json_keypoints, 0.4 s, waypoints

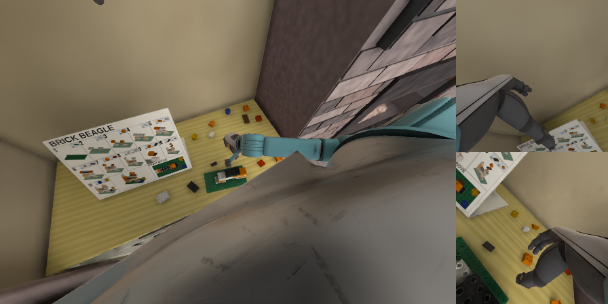R 365 -218 820, 0 0 -100, 99 -11 0, 56, tips 15 11 125, 24 82 125, 7 82 126. L 542 -31 1323, 0 0 -100, -100 0 0, 96, tips 15 12 123, 21 -106 124, 4 -106 125. Base. Camera 100 -34 1417, 40 -25 -88, -53 -85 0
{"right": {"points": [365.4, -218.0, 940.3, 327.3, -213.5, 820.4, 402.6, -222.2, 820.2], "thumb": [15.1, 11.0, 124.6], "index": [24.0, 81.7, 125.1], "middle": [6.5, 81.9, 125.5]}, "left": {"points": [542.1, -30.6, 1442.9, 484.2, -30.8, 1322.8, 600.2, -30.8, 1322.9], "thumb": [15.2, 12.0, 123.1], "index": [21.2, -105.7, 124.2], "middle": [4.1, -106.2, 125.3]}, "base": [0.0, 0.0, 0.000]}

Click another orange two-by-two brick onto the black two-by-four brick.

{"right": {"points": [425.6, -256.4, 896.6, 387.6, -257.8, 776.7, 463.4, -253.9, 776.6], "thumb": [15.3, 10.6, 124.5], "index": [24.0, 82.1, 125.6], "middle": [6.5, 82.1, 125.5]}, "left": {"points": [542.1, -30.5, 1442.8, 484.1, -30.7, 1322.9, 600.1, -30.7, 1322.8]}}
